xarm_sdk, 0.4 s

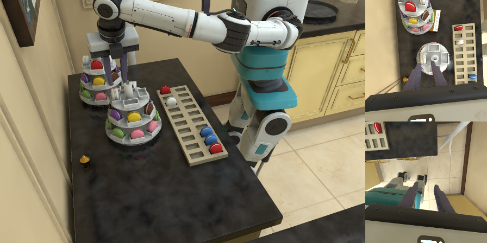R 240 -180 249, 0 0 -100, 0 -100 0, 50. L 594 333 234, 9 -27 -96, -96 -29 -1, 31. Base. Camera 472 1120 707, -7 -76 -64, -99 10 -1
right.set_servo_cartesian([240.1, -179.9, 248.8, -179.8, 0.0, 0.0])
right.set_gripper_position(332)
left.set_servo_cartesian([594.4, 332.8, 234.2, -179.7, -16.4, -73.4])
left.set_gripper_position(206)
base.move(0.0, 0.0, 0.0)

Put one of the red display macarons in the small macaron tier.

right.set_servo_cartesian([240.1, -179.2, 248.7, -179.8, 0.0, 0.0])
left.set_servo_cartesian([542.8, 372.9, 224.8, -179.7, -13.6, -56.8])
